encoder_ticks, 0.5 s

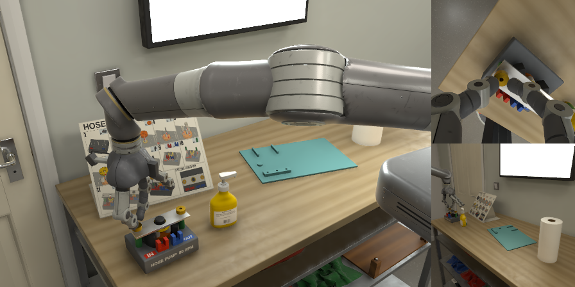R joints -86 75 -64 70 41 85 43, 457 555 958, 0 0 -100, 71 -70 0, 10, tips 0 -18 176, 30 123 159, 0 16 178, -30 124 157. Torso joints 874. Base. Camera -308 716 1535, 80 -38 -46, -44 -90 -1
1072,2900,1324,2847,2514,3017,2540,10,0,-18,176,30,123,159,0,16,178,-30,124,157,874,0,0,2048

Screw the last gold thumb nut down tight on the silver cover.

1127,2823,1473,2842,2396,2918,1955,10,0,-18,176,30,125,157,0,16,178,-30,124,157,873,0,0,2048
